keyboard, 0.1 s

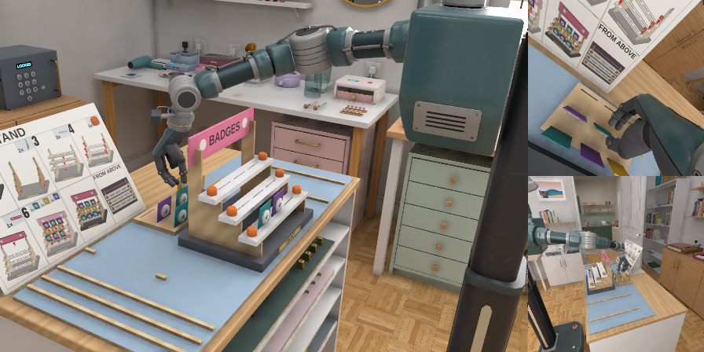R -194 529 1158, 37 91 -19, -81 41 42, 16, tips 15 31 125, 24 62 125, 6 62 126, -10 40 66, -21 39 59. Base. Camera 624, 2 40 92, 100 -4 0

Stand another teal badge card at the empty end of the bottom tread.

> d2 f6 s2
